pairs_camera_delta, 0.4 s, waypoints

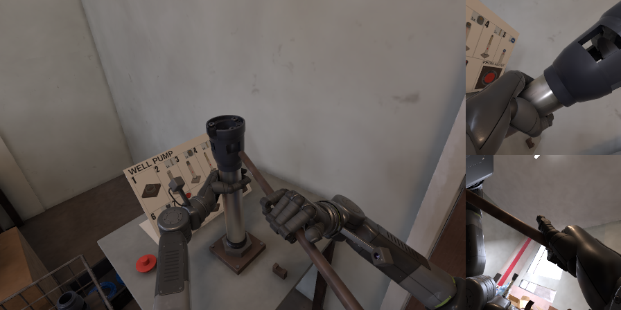R 45 133 356, -83 42 -36, -15 -79 -60, 0, tips 64 97 79, 23 42 58, 6 43 51, -12 42 47, -28 43 63. L 31 58 666, 96 -22 17, 25 47 -85, 14, tips 16 -28 122, 22 -62 124, 4 -51 124, -12 -57 120, -27 -82 109. Base. Camera 665, -7 -86 -50

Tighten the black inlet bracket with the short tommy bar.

R: position x=+52 y=+37 z=+100 rotation rx=-1.3 ry=+20.1 rz=-1.0 thumb thumb_x=+0 thumb_y=-1 thumb_z=+1 index index_x=+0 index_y=+1 index_z=-1 middle middle_x=+0 middle_y=+3 middle_z=+2 ring ring_x=+0 ring_y=+1 ring_z=+0 little little_x=+0 little_y=+0 little_z=-1 | L: position x=+1 y=-1 z=+1 rotation rx=-0.1 ry=+0.0 rz=-0.2 grip=-14 thumb thumb_x=+3 thumb_y=-33 thumb_z=-11 index index_x=-1 index_y=+15 index_z=-4 middle middle_x=+0 middle_y=+4 middle_z=-2 ring ring_x=+0 ring_y=+3 ring_z=-1 little little_x=+0 little_y=+0 little_z=+0 | base forward=+0 left=+0 turn_left=+0.0
